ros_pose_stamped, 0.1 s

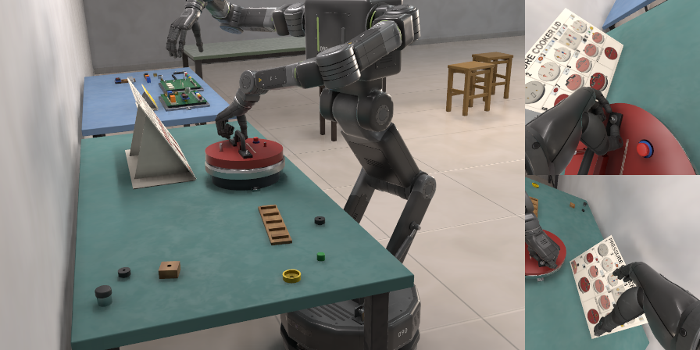R 394 -347 358, 0 0 -100, 94 34 0, 96, tips 15 -12 123, 21 106 124, 4 106 125, -13 107 122, -28 104 102. L 401 -111 99, 0 0 -100, -33 94 0, 14, tips 17 -26 106, 17 -68 107, 7 -44 74, -10 -40 66, -22 -39 58. Base. Camera 1365 1342 609, -56 -76 -34, -79 61 -5
right_pose: {position: {x: 0.3939, y: -0.3466, z: 0.3580}, orientation: {x: 0.574, y: 0.819, z: 0.000, w: 0.000}}
right_gripper: {position: 0.0960}
right_thumb: {thumb_x: 0.0150, thumb_y: -0.0121, thumb_z: 0.1230}
right_index: {index_x: 0.0211, index_y: 0.1057, index_z: 0.1242}
right_middle: {middle_x: 0.0040, middle_y: 0.1064, middle_z: 0.1253}
right_ring: {ring_x: -0.0125, ring_y: 0.1068, ring_z: 0.1216}
right_little: {little_x: -0.0282, little_y: 0.1044, little_z: 0.1022}
left_pose: {position: {x: 0.4009, y: -0.1113, z: 0.0986}, orientation: {x: 0.170, y: -0.986, z: -0.001, w: 0.001}}
left_gripper: {position: 0.0144}
left_thumb: {thumb_x: 0.0171, thumb_y: -0.0262, thumb_z: 0.1065}
left_index: {index_x: 0.0172, index_y: -0.0675, index_z: 0.1074}
left_middle: {middle_x: 0.0066, middle_y: -0.0437, middle_z: 0.0739}
left_ring: {ring_x: -0.0100, ring_y: -0.0400, ring_z: 0.0655}
left_little: {little_x: -0.0218, little_y: -0.0393, little_z: 0.0576}
base: {forward: 0.0000, left: 0.0000, turn_left: 0.000}

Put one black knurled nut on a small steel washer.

right_pose: {position: {x: 0.3940, y: -0.3465, z: 0.3579}, orientation: {x: 0.574, y: 0.819, z: 0.001, w: 0.001}}
right_thumb: {thumb_x: 0.0149, thumb_y: -0.0120, thumb_z: 0.1231}
right_index: {index_x: 0.0211, index_y: 0.1056, index_z: 0.1242}
right_middle: {middle_x: 0.0039, middle_y: 0.1063, middle_z: 0.1253}
right_ring: {ring_x: -0.0126, ring_y: 0.1067, ring_z: 0.1216}
right_little: {little_x: -0.0282, little_y: 0.1043, little_z: 0.1022}
left_pose: {position: {x: 0.4015, y: -0.1113, z: 0.1070}, orientation: {x: 0.170, y: -0.985, z: -0.001, w: 0.001}}
left_gripper: {position: 0.0146}
left_thumb: {thumb_x: 0.0168, thumb_y: -0.0260, thumb_z: 0.1061}
left_index: {index_x: 0.0170, index_y: -0.0673, index_z: 0.1073}
left_middle: {middle_x: 0.0066, middle_y: -0.0438, middle_z: 0.0741}
left_ring: {ring_x: -0.0101, ring_y: -0.0400, ring_z: 0.0659}
left_little: {little_x: -0.0213, little_y: -0.0394, little_z: 0.0587}
base: {forward: 0.0002, left: 0.0001, turn_left: 0.000}
